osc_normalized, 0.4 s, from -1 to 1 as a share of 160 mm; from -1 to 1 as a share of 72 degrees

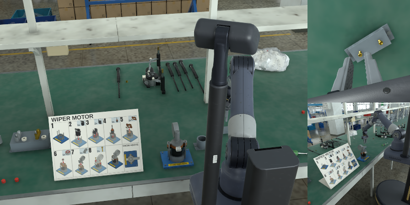R 609 -146 88, -1 0 -100, 27 96 0, 22. Base. Camera -940 446 1200, 84 -10 -53, -13 -99 -2

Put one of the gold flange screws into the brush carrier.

[0.045, -0.011, -0.146, -0.008, -0.009, 0.007, 0.60, 0.000, 0.000, 0.000]
